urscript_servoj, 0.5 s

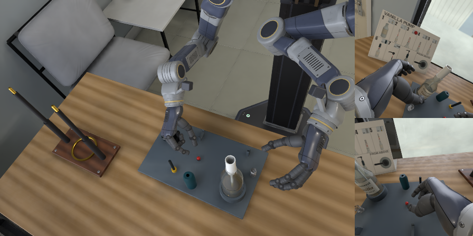R joints 94 22 -89 114 42 -62 35, 473 -176 59, 18 64 -74, 96 -28 0, 10, tips 15 29 124, 15 64 125, 6 43 75, -10 41 66, -21 39 59. L joints -86 57 105 128 5 -67 2, 478 70 161, 46 -73 -50, -85 -53 0, 76, tips 15 -1 124, 21 -92 126, 4 -93 125, -12 -93 122, -28 -94 108. Torso joints 552. Base. Camera 773 108 842, -40 -39 -83, -46 87 -19
servoj([1.6333, 0.3822, -1.5604, 1.9886, 0.7352, -1.0807, 0.6116]) # right
rq_move(229) # right
set_thumb([0.015, 0.029, 0.124]) # right
set_index([0.015, 0.064, 0.125]) # right
set_middle([0.006, 0.043, 0.075]) # right
set_ring([-0.010, 0.041, 0.066]) # right
set_little([-0.021, 0.039, 0.059]) # right
servoj([-1.4993, 0.9968, 1.8374, 2.2280, 0.0829, -1.1743, 0.0401]) # left
rq_move(52) # left
set_thumb([0.015, -0.001, 0.124]) # left
set_index([0.021, -0.092, 0.126]) # left
set_middle([0.004, -0.093, 0.125]) # left
set_ring([-0.012, -0.093, 0.122]) # left
set_little([-0.028, -0.094, 0.108]) # left
set_torso([0.552])
set_base([0.000, 0.000, 0.0000])

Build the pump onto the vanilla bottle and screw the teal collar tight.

servoj([1.7028, 0.3064, -1.6889, 1.9268, 0.6576, -0.9990, 0.5759]) # right
set_middle([0.006, 0.043, 0.074]) # right
set_ring([-0.010, 0.040, 0.065]) # right
set_little([-0.021, 0.039, 0.060]) # right
rq_move(53) # left
set_index([0.021, -0.092, 0.125]) # left
set_ring([-0.013, -0.093, 0.122]) # left
set_little([-0.027, -0.094, 0.107]) # left
